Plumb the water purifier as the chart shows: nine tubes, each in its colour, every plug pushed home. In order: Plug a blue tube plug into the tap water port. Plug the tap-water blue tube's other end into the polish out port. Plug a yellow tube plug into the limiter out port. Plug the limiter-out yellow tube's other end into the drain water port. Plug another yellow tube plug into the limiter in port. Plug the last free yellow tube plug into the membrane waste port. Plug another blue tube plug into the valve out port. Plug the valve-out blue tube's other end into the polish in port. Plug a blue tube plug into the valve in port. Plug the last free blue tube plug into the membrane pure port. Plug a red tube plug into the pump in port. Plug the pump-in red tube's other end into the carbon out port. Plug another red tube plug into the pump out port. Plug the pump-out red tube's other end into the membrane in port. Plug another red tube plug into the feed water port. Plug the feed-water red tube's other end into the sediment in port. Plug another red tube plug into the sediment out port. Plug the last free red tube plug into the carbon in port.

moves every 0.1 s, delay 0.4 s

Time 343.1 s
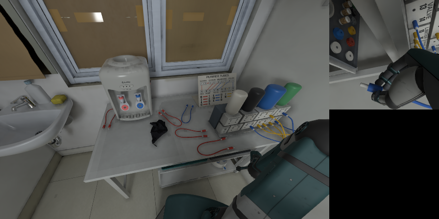C541 R646673324553585498540477589008t515532625i522556626m504554625e591551284

R506447501500512519500
R509447503501514520500
R511448505503518520500
R514451508507522519500
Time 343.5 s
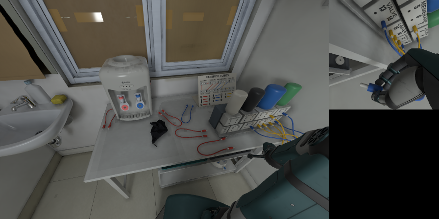C541 R647650324535593496555483582008t515532625i522556626m504554625e573538268

R519455512511526517500
R525462515514528513500
R530469517517528509500
R536478519518524504500
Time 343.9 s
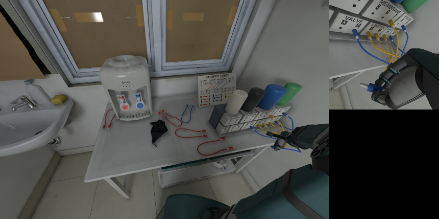C541 R650628326506600495575499566008t515532625i522556626m504554626e564534261

R542486519518520499500
R545495519517515495500
R546501519516511492500
R545507522514508492500
